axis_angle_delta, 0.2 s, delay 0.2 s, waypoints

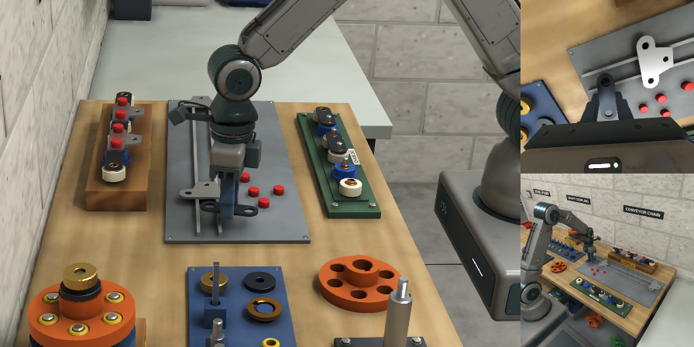R 563 48 37, 0 -1 -100, -23 -97 1, 29. Base. Camera 643 1259 698, -9 -89 -44, -100 8 5

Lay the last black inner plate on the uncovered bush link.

position: -7.6 -5.0 1.8; rotation: 0.00 -0.01 -1.00 30.8; gripper: 0.0
base: 0.0 0.0 0.0
